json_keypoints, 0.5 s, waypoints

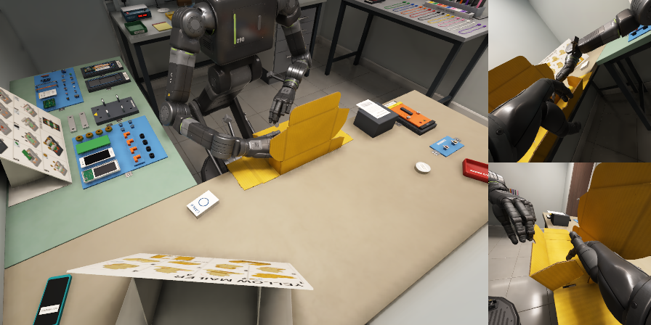R 408 -152 825, -20 55 -81, 59 73 35, 0, tips 55 104 74, 25 81 124, -4 128 123, -18 145 97, -39 124 83. L 310 -37 854, 27 -45 -85, -44 73 -52, 52, tips 15 -13 124, 24 -81 125, 6 -80 125, -10 -40 66, -22 -39 60. Base. Camera 948 -649 1524, -56 40 -73, 58 81 -1
{"right": {"points": [432.0, -218.2, 922.2, 402.6, -159.1, 821.5, 414.4, -144.6, 828.5], "thumb": [55.1, 104.3, 74.1], "index": [24.6, 80.9, 124.3], "middle": [-3.5, 128.5, 123.2], "ring": [-17.9, 145.3, 97.4], "little": [-39.2, 124.2, 83.2]}, "left": {"points": [278.2, 16.3, 956.3, 294.4, -10.8, 835.0, 326.0, -63.7, 872.6], "thumb": [14.6, -13.3, 124.3], "index": [23.8, -80.6, 125.5], "middle": [6.4, -80.4, 125.4], "ring": [-10.2, -40.1, 65.8], "little": [-21.7, -38.8, 60.0]}, "base": [0.0, 0.0, 0.000]}

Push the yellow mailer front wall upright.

{"right": {"points": [433.7, -218.9, 917.2, 400.9, -159.4, 817.8, 412.9, -144.9, 824.5], "thumb": [55.2, 104.7, 74.3], "index": [24.2, 81.6, 124.8], "middle": [-3.3, 129.1, 123.2], "ring": [-17.8, 145.0, 97.2], "little": [-39.8, 123.4, 84.9]}, "left": {"points": [295.3, 2.2, 935.8, 316.9, -29.7, 816.5, 350.5, -79.0, 857.8], "thumb": [14.7, -13.1, 124.3], "index": [23.9, -80.9, 125.5], "middle": [6.5, -80.4, 125.9], "ring": [-10.3, -40.2, 65.8], "little": [-21.4, -38.8, 59.8]}, "base": [-0.1, 0.1, 0.000]}
